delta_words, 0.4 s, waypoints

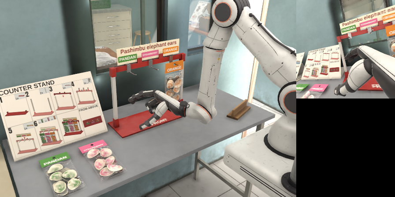R -50 588 1093, -88 48 -7, -32 -47 83, 122, tips 22 -5 176, 34 138 178, 9 138 178, -14 57 94, -30 55 85. Base. Camera 722, 0 43 90, 100 1 0

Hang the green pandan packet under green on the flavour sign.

R left 73 down 13 near 53 tipaway 9 ccw 22 tipright 10 open 1t500500500i500501500m500500500r500500500l500501500 B500500500
